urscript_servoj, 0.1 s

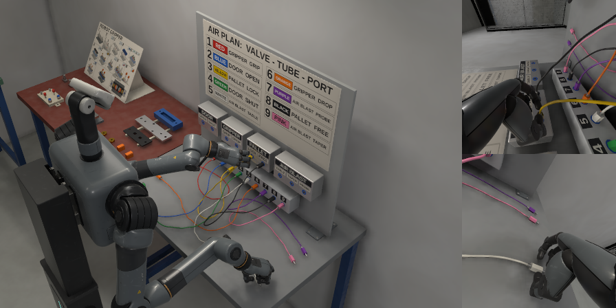R joints -25 16 -7 120 -10 -64 41, 413 -349 13, 0 1 -100, 87 -49 0, 13, tips 17 26 108, 26 67 109, 6 43 74, -13 40 67. L joints 18 16 -36 109 6 -42 -41, 631 -3 216, 84 6 -53, -19 96 -19, 1, tips 17 -33 107, 25 -57 109, 6 -44 75, -13 -40 66. Torso joints 762. Base. Camera -334 -1164 1485, 47 61 -63, 79 -61 0
servoj([-0.4305, 0.2753, -0.1303, 2.0899, -0.1826, -1.1170, 0.7229]) # right
rq_move(220) # right
set_thumb([0.017, 0.026, 0.108]) # right
set_index([0.026, 0.067, 0.109]) # right
set_middle([0.006, 0.043, 0.074]) # right
set_ring([-0.013, 0.040, 0.067]) # right
servoj([0.3193, 0.2819, -0.6283, 1.8956, 0.0976, -0.7309, -0.7082]) # left
rq_move(253) # left
set_thumb([0.017, -0.033, 0.107]) # left
set_index([0.025, -0.057, 0.109]) # left
set_middle([0.006, -0.044, 0.075]) # left
set_ring([-0.013, -0.040, 0.066]) # left
set_torso([0.762])
set_base([0.000, 0.000, 0.0000])

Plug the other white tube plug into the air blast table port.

servoj([-0.4291, 0.2675, -0.1342, 2.0506, -0.1898, -1.0790, 0.7296]) # right
rq_move(219) # right
set_ring([-0.013, 0.040, 0.066]) # right
servoj([0.3270, 0.2824, -0.6265, 1.8855, 0.1035, -0.7267, -0.7090]) # left
rq_move(255) # left
set_thumb([0.017, -0.034, 0.106]) # left
set_index([0.025, -0.055, 0.108]) # left
set_middle([0.006, -0.044, 0.074]) # left
set_ring([-0.013, -0.041, 0.066]) # left
set_base([0.000, 0.000, 0.0002])
